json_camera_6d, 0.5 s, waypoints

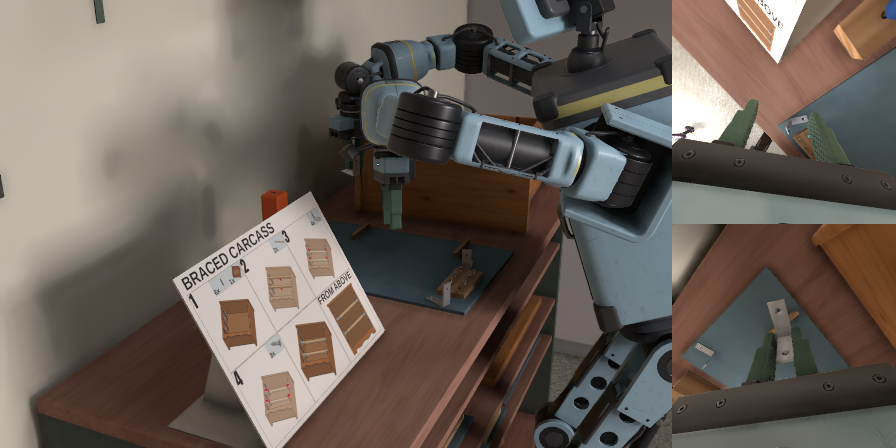R 44 -149 1960, 2 93 36, 83 -22 51, 19. L 106 -7 1522, 3 99 14, -13 -14 98, 60. Base. Camera 750, -2 -93 -36
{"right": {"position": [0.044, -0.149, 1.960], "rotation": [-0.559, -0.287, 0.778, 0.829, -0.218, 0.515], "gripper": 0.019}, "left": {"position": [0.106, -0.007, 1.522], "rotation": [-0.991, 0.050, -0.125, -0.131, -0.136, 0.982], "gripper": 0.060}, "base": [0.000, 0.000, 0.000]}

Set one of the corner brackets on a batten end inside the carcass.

{"right": {"position": [0.118, -0.258, 2.031], "rotation": [-0.932, -0.108, 0.347, 0.363, -0.351, 0.863], "gripper": 0.000}, "left": {"position": [0.186, -0.010, 1.614], "rotation": [-0.712, -0.150, 0.685, 0.701, -0.195, 0.686], "gripper": 0.066}, "base": [0.000, 0.000, 0.000]}
